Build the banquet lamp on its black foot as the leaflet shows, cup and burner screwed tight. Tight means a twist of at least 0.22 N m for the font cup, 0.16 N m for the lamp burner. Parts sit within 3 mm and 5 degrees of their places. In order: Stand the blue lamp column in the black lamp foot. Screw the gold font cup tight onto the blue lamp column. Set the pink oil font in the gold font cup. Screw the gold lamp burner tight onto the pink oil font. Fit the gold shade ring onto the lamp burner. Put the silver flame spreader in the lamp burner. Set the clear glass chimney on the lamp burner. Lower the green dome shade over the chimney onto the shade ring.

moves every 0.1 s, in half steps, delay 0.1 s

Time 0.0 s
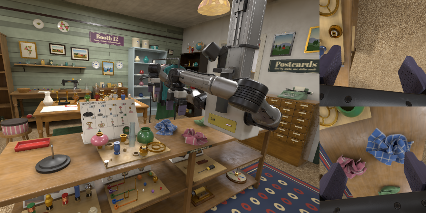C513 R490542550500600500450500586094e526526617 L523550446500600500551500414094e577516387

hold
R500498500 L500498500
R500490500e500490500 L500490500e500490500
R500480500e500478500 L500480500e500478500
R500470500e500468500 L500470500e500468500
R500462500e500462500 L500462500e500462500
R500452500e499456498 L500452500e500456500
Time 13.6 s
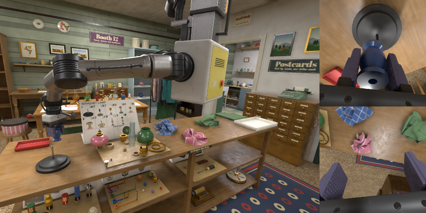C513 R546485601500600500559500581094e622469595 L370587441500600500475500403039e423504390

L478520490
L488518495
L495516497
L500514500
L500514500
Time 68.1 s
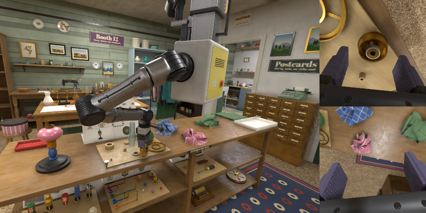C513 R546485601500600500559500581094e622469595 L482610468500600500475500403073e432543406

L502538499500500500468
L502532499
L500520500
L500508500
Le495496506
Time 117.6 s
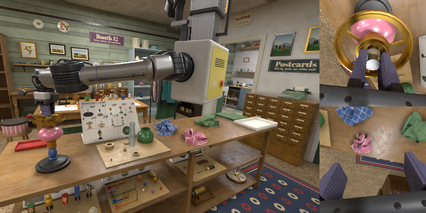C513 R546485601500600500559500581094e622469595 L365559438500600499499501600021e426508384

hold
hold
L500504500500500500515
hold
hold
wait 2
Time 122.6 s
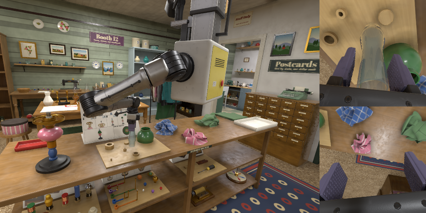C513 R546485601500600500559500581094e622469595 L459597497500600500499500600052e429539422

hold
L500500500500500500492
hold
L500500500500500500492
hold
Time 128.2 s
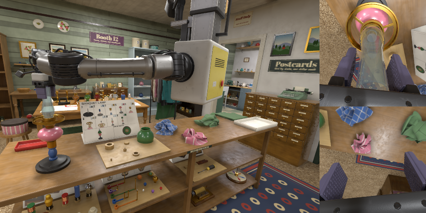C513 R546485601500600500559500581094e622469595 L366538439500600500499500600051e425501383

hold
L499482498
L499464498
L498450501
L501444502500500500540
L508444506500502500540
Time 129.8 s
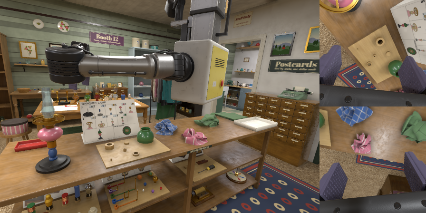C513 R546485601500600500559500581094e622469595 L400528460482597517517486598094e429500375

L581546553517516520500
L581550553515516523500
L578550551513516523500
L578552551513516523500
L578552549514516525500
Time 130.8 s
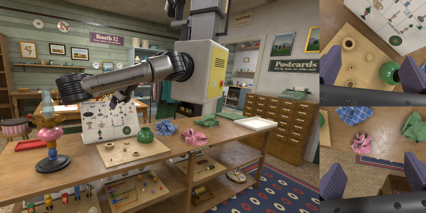C513 R546485601500600500559500581094e622469595 L443555488451573548552480583094e426526396

L575556546511512528500
L573556547509510529500
L573558547509510529500
L573560547509510529500
L572560545508508527500
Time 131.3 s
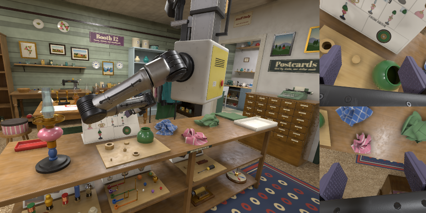C513 R546485601500600500559500581094e622469595 L461569500441556558563487577094e432544413

L572560545508508525500e549560573
L572562543507506523500e551554570
L566562538503504518500
L559558534502504514500
L541546525503502510500
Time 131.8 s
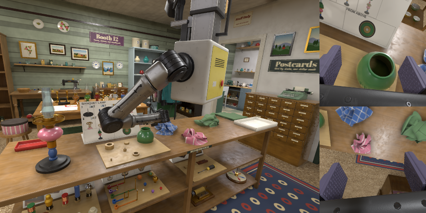C513 R546485601500600500559500581094e622469595 L482588512434537565570498572094e449563434

L523534514502502506500
L510520505
hold
hold
hold
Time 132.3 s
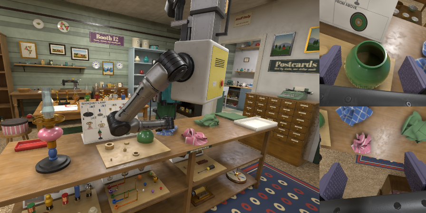C513 R546485601500600500559500581094e622469595 L487594515433534566570500571094e452565437

hold
L490502509
L479506521
L467510535
L462516539
L468520533
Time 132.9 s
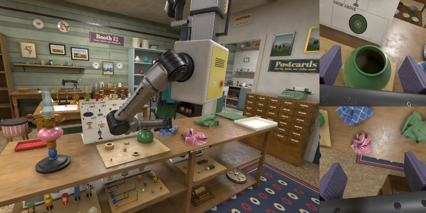C513 R546485601500600500559500581094e622469595 L481596521433534566570500571094e451563439

L479524521499500498467
L492526509
L499524502e504502505
L502516499
hold
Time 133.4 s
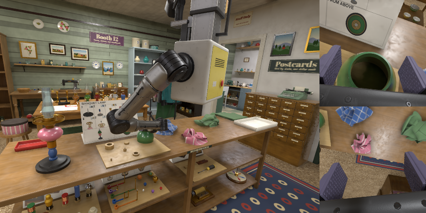C513 R546485601500600500559500581094e622469595 L478602524433534566570500571091e451564440

hold
hold
hold
hold
L499484498500500500490
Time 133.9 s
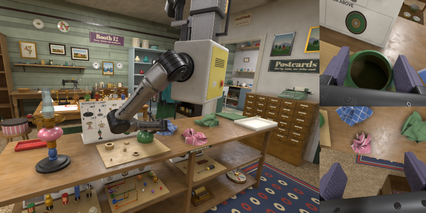C513 R546485601500600500559500581094e622469595 L478602524433534566570500571071e451564440

L495466497
L482448489500498500500
L466438479
L452430465501498502500
L441424457501496502500
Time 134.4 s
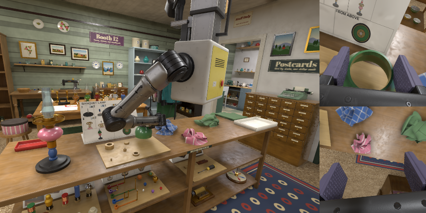C513 R546485601500600500559500581094e622469595 L471588520433535565570500572070e444558434

L438424454500494500500e450448453
L436424455502492499500e452444452
L434426455501490502500
L433428453501490502500
L435428453500490500500
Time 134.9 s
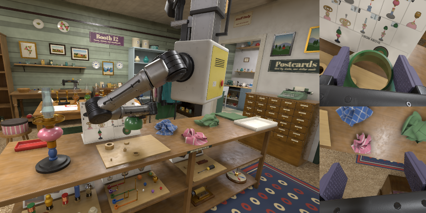C513 R546485601500600500559500581094e622469595 L454568507428535560564500577070e431543420

L433428451500490500500
L433428451501488502500
L433428451502488501500
L433428451502490499500
L432428450500490500500
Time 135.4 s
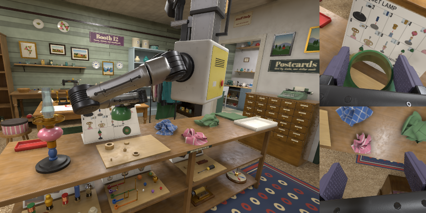C513 R546485601500600500559500581094e622469595 L436549494423535553557499582070e426527402

L432430450500490500500e495430430
L432430450501490502500e502430430
L430430450501488502500
L432430450500488500500
L432430450500490500500
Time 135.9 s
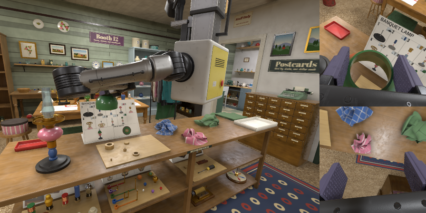C513 R546485601500600500559500581094e622469595 L418530480418535545548500588070e427510383

L430432448501490502500
L430432448501488502500
L430432448501488502500
L430434448500490500500
L429436446500490500500
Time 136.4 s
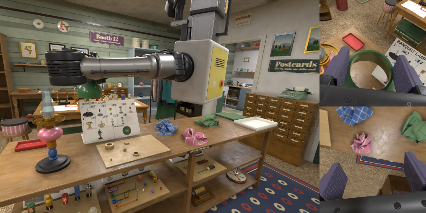C513 R546485601500600500559500581094e622469595 L399512466414535537539500592070e434499367

L429436446500490500500
L427436445501490502500
L427438445501490502500
L426444443500490500500
L424452442500490500500
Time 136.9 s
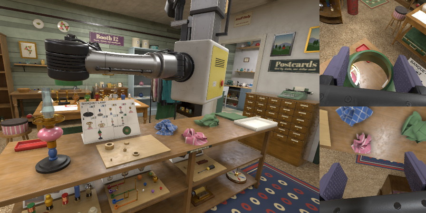C513 R546485601500600500559500581094e622469595 L379496451411535529531500595070e439494360

L424462442501492502500
L435486451501494502500
L448510461500496500500
L470528476500496500500
L486532490
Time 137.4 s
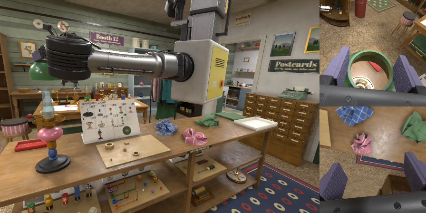C513 R546485601500600500559500581094e622469595 L363493440409535524526499597070e441494357

L498522499
hold
hold
hold
L500514500498500501500
L498532501
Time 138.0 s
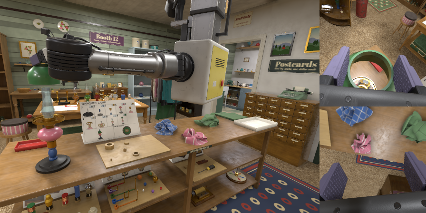C513 R546485601500600500559500581094e622469595 L363498439409534524525500597070e442494357

L500552500
L500566500
L500576500
L500578500
L502578499
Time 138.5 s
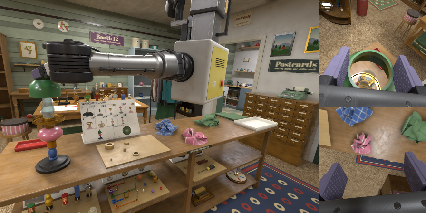C513 R546485601500600500559500581094e622469595 L362516439409534524525500597070e443497356

L502578499499500498500e497510503
L500574500e495510506
L500564500e494512508
L500552500e495510506
L500536500e495506506
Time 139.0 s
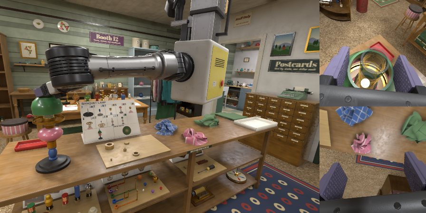C513 R546485601500600500559500581094e622469595 L363535439409535524525500597070e441501358

L500518500
hold
hold
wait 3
L498496499
hold
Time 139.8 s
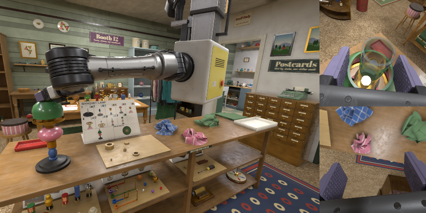C513 R546485601500600500559500581094e622469595 L363537439409535524525500597070e441501358

hold
hold
L502508499
L502516501501500502500
L501518502
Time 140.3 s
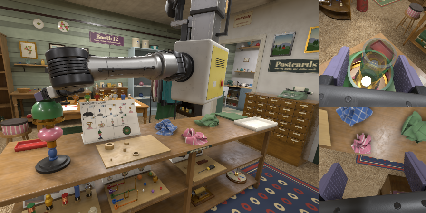C513 R546485601500600500559500581094e622469595 L363538439409535524525500597070e441501358

L500516500
L500514500
L500514500
hold
hold
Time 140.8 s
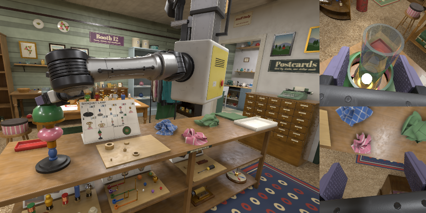C513 R546485601500600500559500581094e622469595 L363542439409534524525500597070e441503359

hold
hold
hold
L499502498
hold
hold
L500502500500500500515
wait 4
